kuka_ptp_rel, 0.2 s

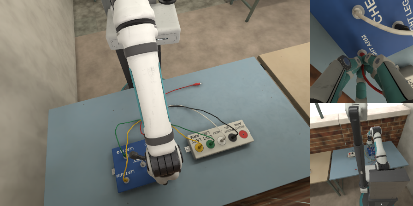R joints -7 49 81 0 49 -97, 685 80 907, 1 0 -100, -25 97 0, 3, tips 0 -7 147, 10 -2 147, 7 9 147, -6 8 147, -8 -2 147. Torso joints 719. Base. Camera 731 74 1522, -46 0 -89, 9 99 -5

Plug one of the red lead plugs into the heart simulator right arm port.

PTP_REL {A1 0.04, A2 0.70, A3 -0.13, A4 0.00, A5 -0.55, A6 -0.04}
GRIP(0.0)
SET_thumb({thumb_x 0.0, thumb_y -0.9, thumb_z 1.9})
SET_index({index_x 2.1, index_y -0.9, index_z 2.8})
SET_middle({middle_x 0.9, middle_y 1.9, middle_z 1.9})
SET_ring({ring_x -1.1, ring_y 0.9, ring_z 2.0})
SET_little({little_x -2.0, little_y -0.9, little_z 1.9})
